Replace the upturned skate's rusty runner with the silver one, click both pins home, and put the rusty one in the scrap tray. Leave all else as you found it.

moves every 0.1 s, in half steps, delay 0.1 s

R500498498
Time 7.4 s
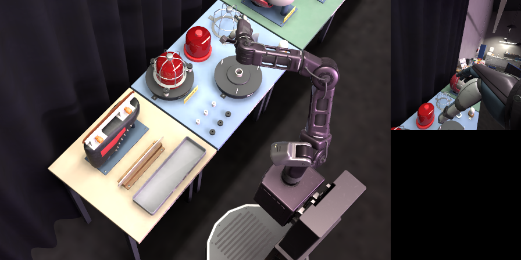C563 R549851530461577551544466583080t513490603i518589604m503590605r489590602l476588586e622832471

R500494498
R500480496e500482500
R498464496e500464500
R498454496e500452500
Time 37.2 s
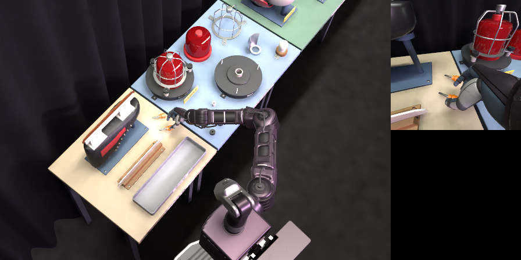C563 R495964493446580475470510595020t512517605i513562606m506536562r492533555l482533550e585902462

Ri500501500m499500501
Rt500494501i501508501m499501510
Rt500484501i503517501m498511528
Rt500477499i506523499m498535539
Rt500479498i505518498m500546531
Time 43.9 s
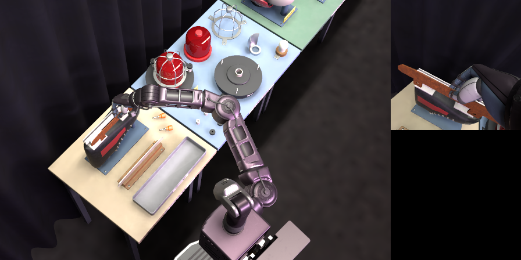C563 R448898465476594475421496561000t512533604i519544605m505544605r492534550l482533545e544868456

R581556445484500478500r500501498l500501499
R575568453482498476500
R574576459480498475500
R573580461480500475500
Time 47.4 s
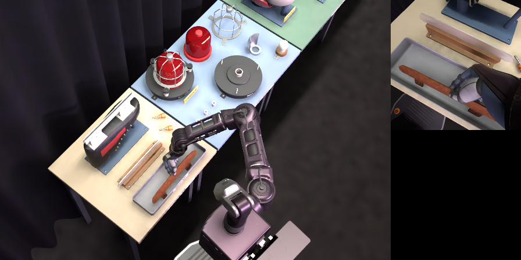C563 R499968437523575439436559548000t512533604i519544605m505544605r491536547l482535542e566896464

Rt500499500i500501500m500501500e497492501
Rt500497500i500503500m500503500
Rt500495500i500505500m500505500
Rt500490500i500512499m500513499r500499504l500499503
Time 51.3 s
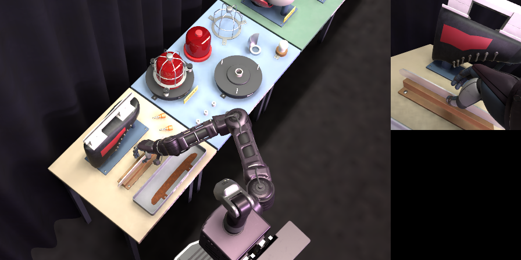C563 R466963450472593478421490561023t513522605i520557605m505557606r492534556l482533550e559903462

hold
hold
hold
Rt500505500i500496500m500494500
hold
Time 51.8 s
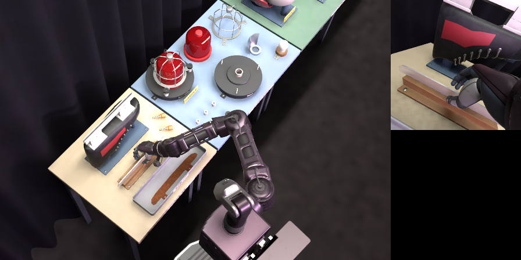C563 R466965450471593478421490561023t513522605i520557605m505557606r492534556l482533550e559905461

Rt500505500i500496500m500494499
Rt500505500i500496500m500494499
Rt500504500i500496500m500495500
R499498497t500505500i500495500m500495500
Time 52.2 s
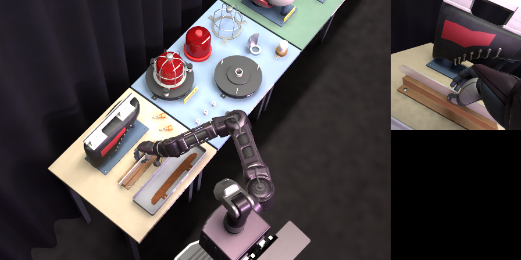C563 R466965450471593478421490561011t513528605i520553605m505550605r492534556l482533550e559905461

Rt500505500i500495500m500495500
Rt500505500i500495500m500495500
Rt500501500i500495500m500499500
Rt500502499i500496500m500499499
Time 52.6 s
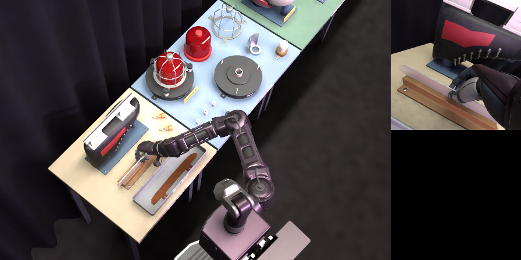C563 R466964450471593478421490561001t513532605i520547605m505545606r492534556l482533550e559905461

Rt500508497i499498499m500496498r500500499
Rt501513495i499497498m499494497r500500498l500500498
Rt501516494i499495497m499493496r500500497
hold
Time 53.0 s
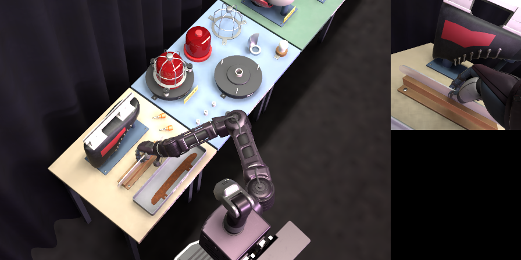C563 R466965450471593478421490561000t513532605i520545606m506544605r492534555l482533550e559905461

Rr500500498l501500498
Rr500500498
R501490498r500500498l500500498
R501476498
R499458497t502514495r500500498l500500498
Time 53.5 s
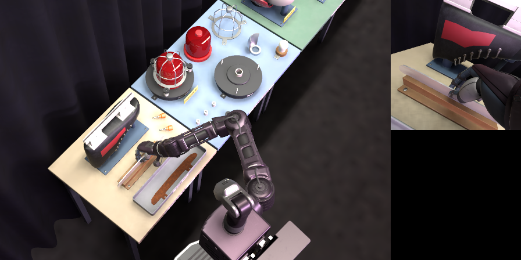C563 R466964450472593478421490561000t513534604i520545605m505544605r492534551l482533546e559905461

R499442497
R498422499
R496406502i498494498r500501498l500501499
R492394505
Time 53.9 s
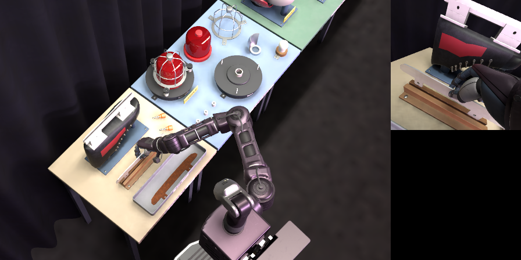C563 R466954450471593479421490561000t513534604i520545605m505544605r492533549l482533544e560898463

R490388505
R490386505e497424498
R490384505
R490386505
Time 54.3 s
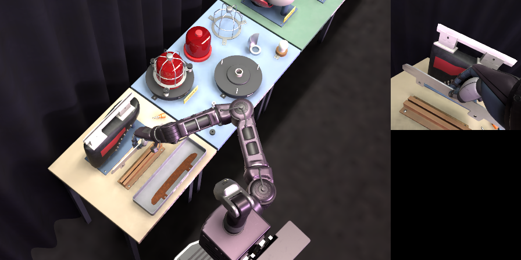C563 R464933451471593478421490561000t513534604i520546605m505544605r492534548l482534544e561885463

R490386505
R487388509
R482390513
R470404521
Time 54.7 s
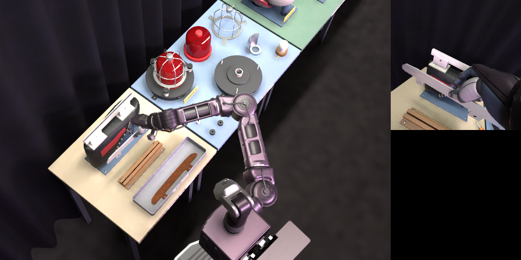C563 R462913453471593478421490561000t513534604i520546605m505544605r492534548l482534544e560873462

R453426532
R438448545
R430470553
R429488552
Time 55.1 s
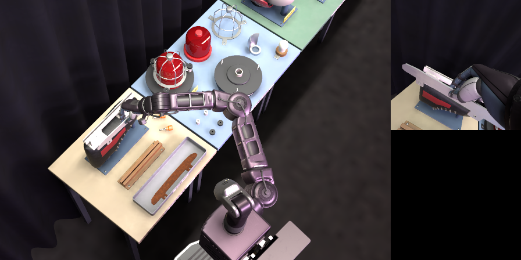C563 R454895460472593478421490561000t513534604i520546605m505544605r492534548l482534544e552867458

R433496549
R445500541
R460506529
R479506515t501513495i499493497m500493497r500501499l500501499
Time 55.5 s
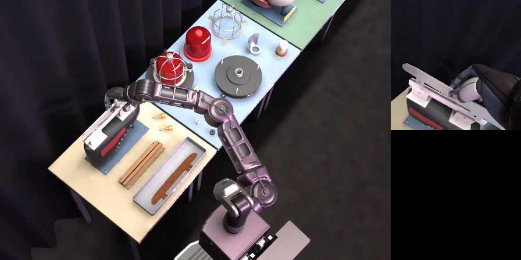C563 R442894469472593478421491560000t513534604i520546605m505544605r492534548l482534544e537869452

R492504505
hold
R499498497
hold
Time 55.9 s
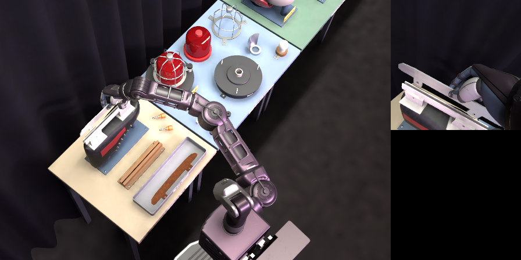C563 R438895472472593478421490561000t513534604i520545605m506545606r492535547l482535543e533871450

hold
hold
hold
hold
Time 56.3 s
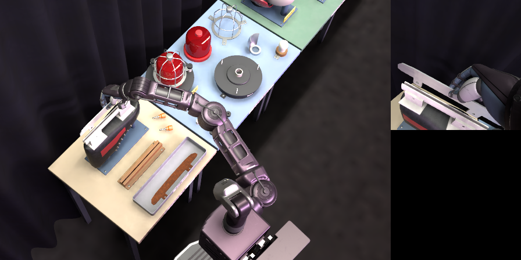C563 R438895472472593478421490561000t513534604i520545605m506545606r492535547l482535543e533871450

R502508494503502499500
R500516493504502498500
R498522492505502496500
R498518492505502496500
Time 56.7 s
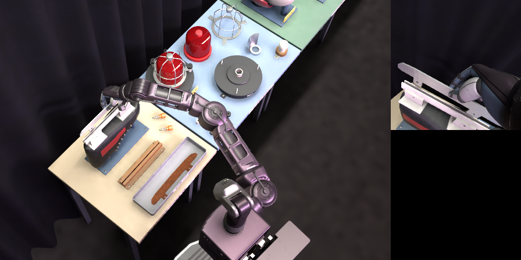C563 R438897472472594480422490561000t513534604i520545605m506544606r492535547l482535543e533871451

R500516493
R500512496
R501510498
R501510498
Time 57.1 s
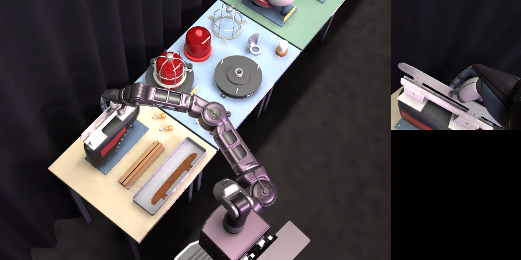C563 R437901471473595482422490562000t513534604i520545605m506544606r492535547l482535543e533872451

hold
hold
hold
hold
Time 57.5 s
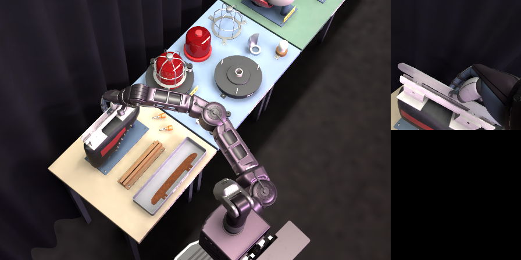C563 R437902472473595482422490562000t513534604i520545605m506545606r492535547l482535543e533873451

hold
R499504497501500498500
R500514496504500498500
R500520496
R502522497
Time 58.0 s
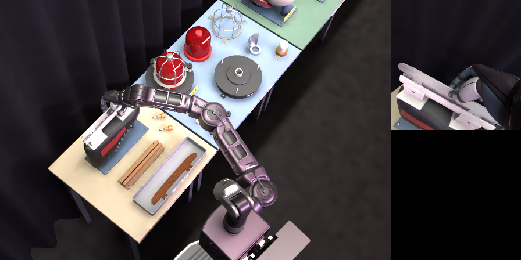C563 R437904472474595483422490562000t513534604i520545605m506545606r492535547l482535543e533873451

R499526497
R499524497
R500516496
hold
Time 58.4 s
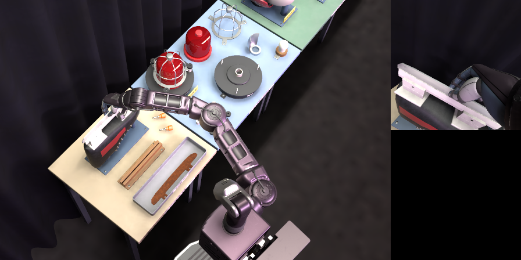C563 R437909472474595483422490562000t513534604i520545605m506544606r492535547l482535543e533876452

Rt502513495i498494498m499492496r499501500
hold
hold
Rt501507498i499497499m499496498
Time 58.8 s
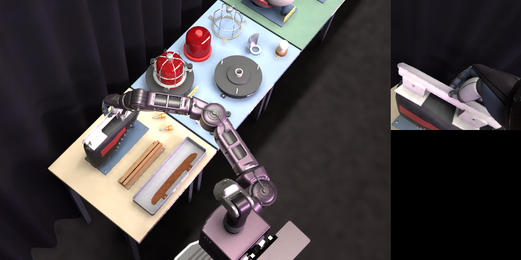C563 R438909472474595483422490562000t513533605i520545605m506545606r491536547l482535543e534876452

Rt499500500i501500500m499500500r501500500
Rt500498500i501502500m500502500
Rt500496500i500504500m500504500
Rt500490499i501510499m500512499r500499501l500500501
Rt500489500i500510500l501497503
R499498497t500493500r500498505l500499503
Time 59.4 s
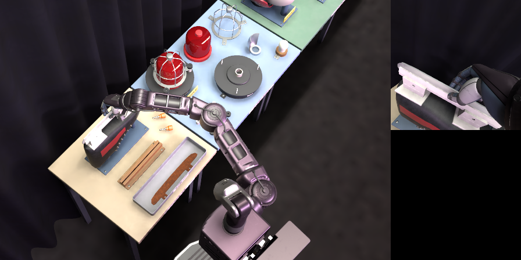C563 R438910472474595483422490562013t513527604i521552605m506553605r492535548l482535543e534876452

Rr500499504l500499505
Rm499500500
Rr500500502l501499503
R499490497l501499502
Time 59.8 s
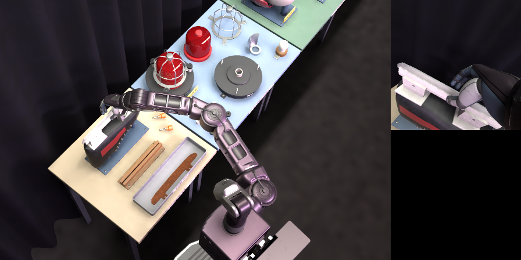C563 R438909472474595483422490562023t513522605i520557605m505557605r492534552l482533548e534876452

R500472496r500500502l500500501
R512462493l500500501
R533464490r500500502e536472514
R555478488e559474526
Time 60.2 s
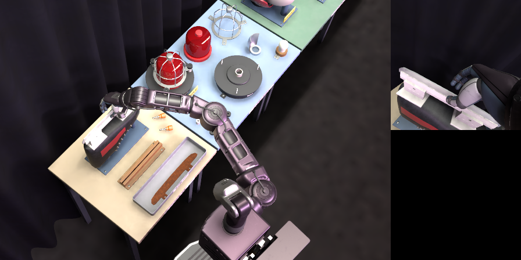C563 R439905471474595483422490562023t513522605i520557605m505557605r492534554l482533550e534874452

R571492486
R570502483
R557506485
R536504488
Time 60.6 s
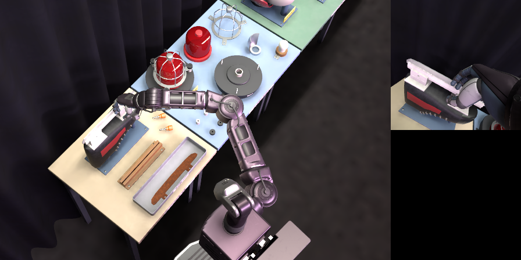C563 R452903469474595484422489562023t513522605i520557605m505557605r492534555l482533550e548870458

R517502492
hold
hold
hold
Rt499496500i499505501m500497498
